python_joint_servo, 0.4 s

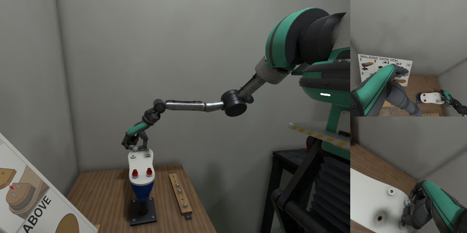R joints 13 40 -5 80 35 -56 7, 520 -442 169, -1 -1 -100, 99 -15 -1, 12, tips 17 28 107, 17 66 108, 7 43 74, -10 40 65, -21 39 59. L joints 71 18 -25 100 57 -106 85, 498 30 646, -4 -73 -68, -93 -22 29, 96, tips 15 12 123, 21 -106 124, 4 -106 125, -13 -107 122, -28 -104 102. Torso joints 427. Base. Camera 514 262 494, -23 -94 -24, -97 23 2
right.servo_j([0.224, 0.690, -0.084, 1.396, 0.608, -0.973, 0.122])
right.gripper.move(0.012)
right.move_thumb(0.017, 0.028, 0.107)
right.move_index(0.017, 0.066, 0.108)
right.move_middle(0.007, 0.043, 0.074)
right.move_ring(-0.010, 0.040, 0.065)
right.move_little(-0.021, 0.039, 0.059)
left.servo_j([1.236, 0.312, -0.436, 1.737, 0.991, -1.843, 1.490])
left.gripper.move(0.096)
left.move_thumb(0.015, 0.012, 0.123)
left.move_index(0.021, -0.106, 0.124)
left.move_middle(0.004, -0.106, 0.125)
left.move_ring(-0.013, -0.107, 0.122)
left.move_little(-0.028, -0.104, 0.102)
torso.move(0.427)
base.move(0.000, 0.000, 0.000)

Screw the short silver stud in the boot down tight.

right.servo_j([0.250, 0.737, -0.105, 1.329, 0.842, -0.934, -0.178])
right.gripper.move(0.004)
right.move_thumb(0.018, 0.032, 0.106)
right.move_index(0.018, 0.060, 0.108)
right.move_middle(0.007, 0.043, 0.073)
right.move_ring(-0.010, 0.041, 0.065)
left.servo_j([1.236, 0.312, -0.436, 1.738, 0.991, -1.844, 1.491])
